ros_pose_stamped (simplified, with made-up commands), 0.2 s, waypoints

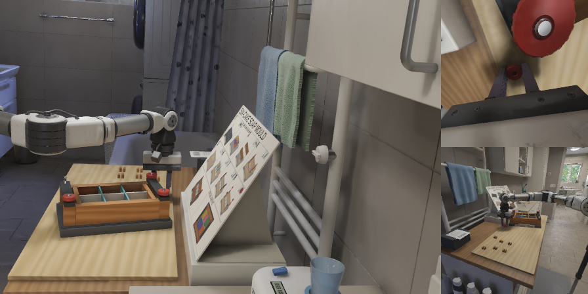R 797 -1 36, 1 0 -100, -100 -1 -1, 29. Camera 760 -1424 552, 14 96 -25, 99 -13 7
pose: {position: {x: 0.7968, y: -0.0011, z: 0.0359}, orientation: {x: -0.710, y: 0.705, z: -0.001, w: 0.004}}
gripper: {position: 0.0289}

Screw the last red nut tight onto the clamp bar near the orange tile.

pose: {position: {x: 0.7909, y: -0.0032, z: 0.0613}, orientation: {x: -0.727, y: 0.687, z: 0.000, w: 0.002}}
gripper: {position: 0.0000}
